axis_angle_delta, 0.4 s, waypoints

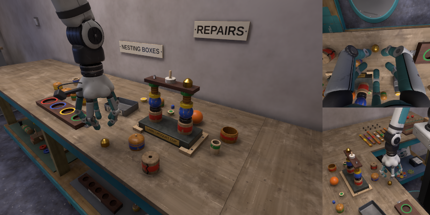R 394 100 97, 0 0 -100, 70 72 0, 50, tips 0 -33 146, 32 -11 146, 20 27 146, -19 27 146, -31 -10 146. Base. Camera 232 -396 387, 57 69 -45, 77 -64 -1

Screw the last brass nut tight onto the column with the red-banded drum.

position: -0.2 0.1 -4.3; rotation: 0.01 -0.01 1.00 11.7; gripper: 5.1; thumb: 0.0 0.0 0.0; index: 0.1 -0.1 0.0; middle: 0.1 0.0 0.0; ring: 0.0 0.0 0.0; little: 0.0 0.1 0.0
base: 0.0 0.0 0.0
